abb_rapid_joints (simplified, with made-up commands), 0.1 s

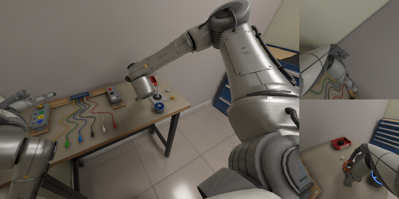R joints 102 59 -110 115 -127 76 -17, 632 -242 62, 46 21 -87, 42 -91 0, 25, tips 15 22 122, 20 78 123, 7 49 68, -11 47 61. L joints 26 22 -26 138 -17 -84 132, 616 172 238, 81 -58 -8, -57 -81 15, 104, tips 9 10 133, 25 -112 135, 7 -113 135, -11 -113 131. Torso joints 623. Base. Head -27 41. Camera 130 -38 509, 67 -34 -66, -45 -89 0
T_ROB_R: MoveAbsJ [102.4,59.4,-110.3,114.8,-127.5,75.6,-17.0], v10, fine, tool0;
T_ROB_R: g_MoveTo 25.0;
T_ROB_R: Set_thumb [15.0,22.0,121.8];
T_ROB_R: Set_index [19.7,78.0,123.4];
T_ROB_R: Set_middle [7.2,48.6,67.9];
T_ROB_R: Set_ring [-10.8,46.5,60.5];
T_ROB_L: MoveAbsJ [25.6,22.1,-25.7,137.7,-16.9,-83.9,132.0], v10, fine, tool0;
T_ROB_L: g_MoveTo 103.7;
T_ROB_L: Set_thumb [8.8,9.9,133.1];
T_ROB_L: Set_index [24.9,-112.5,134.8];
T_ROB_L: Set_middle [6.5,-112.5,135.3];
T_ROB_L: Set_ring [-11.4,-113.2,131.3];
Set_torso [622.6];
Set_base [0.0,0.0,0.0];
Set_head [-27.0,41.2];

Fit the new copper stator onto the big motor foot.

T_ROB_R: MoveAbsJ [104.7,65.1,-111.2,114.3,-124.6,75.5,-20.2], v300, fine, tool0;
T_ROB_R: g_MoveTo 10.0;
T_ROB_R: Set_thumb [18.1,49.9,113.6];
T_ROB_R: Set_index [22.3,50.4,111.3];
T_ROB_R: Set_ring [-10.8,46.4,60.6];
T_ROB_L: MoveAbsJ [25.7,22.1,-25.7,137.7,-16.9,-84.1,132.0], v10, fine, tool0;
Set_base [-0.2,0.0,0.0];
